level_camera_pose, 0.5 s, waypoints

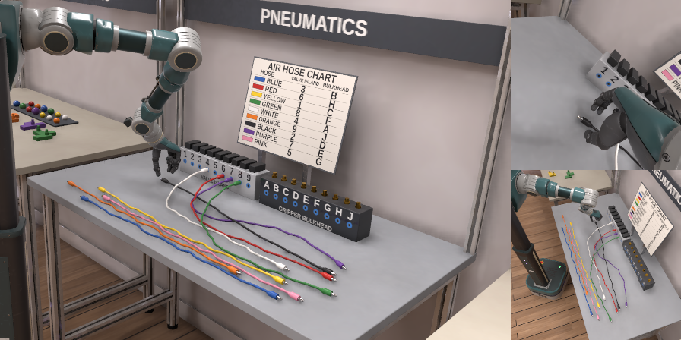R -272 669 1885, 0 100 -1, 65 1 76, 40, tips 15 19 124, 24 74 125, 6 74 125, -10 40 66, -21 39 59. Base. Camera 714, 2 32 95, 100 -6 0
R432667721500600499565501576040t500500500i500500500m500500500r500500500l500500500 B500500500

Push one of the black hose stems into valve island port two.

R432669721501600500565500576033t500504500i500495500m500496500
